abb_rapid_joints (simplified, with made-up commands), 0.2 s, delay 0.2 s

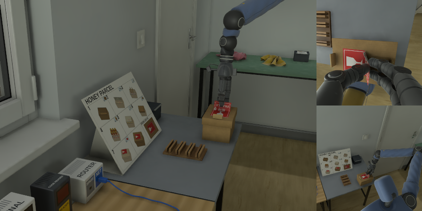R joints 109 44 -125 112 -56 11 -121, 706 -224 142, -3 20 -98, 10 -97 -20, 0, tips 0 -10 176, 15 7 177, -15 9 178. Torso joints 725. Base. Camera 349 1289 661, 38 -86 -33, -91 -41 2
MoveAbsJ [109.3,44.5,-125.1,111.5,-55.8,11.2,-120.7], v10, fine, tool0;
g_MoveTo 0.0;
Set_thumb [0.0,-10.0,175.8];
Set_index [15.2,7.1,177.5];
Set_middle [-15.2,8.9,177.8];
Set_torso [725.2];
Set_base [0.0,0.0,0.0];

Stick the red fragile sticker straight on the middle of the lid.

MoveAbsJ [110.0,41.2,-125.7,112.0,-59.0,8.3,-117.9], v80, fine, tool0;
Set_thumb [0.0,-1.8,172.2];
Set_index [15.2,0.3,174.6];
Set_middle [-15.2,4.6,176.2];
